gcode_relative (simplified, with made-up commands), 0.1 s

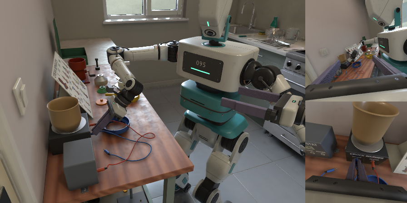R 568 -214 52, 64 -28 -72, -40 -92 0, 7. L 329 256 320, 12 -99 -7, -99 -12 -10, 128. Base. Camera 912 507 616, -61 -64 -48, -73 68 1

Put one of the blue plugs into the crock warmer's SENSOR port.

T1 G91 G1 X-2.7 Y1.7 Z-0.5 A0.0 B0.4 C0.4 S0.2
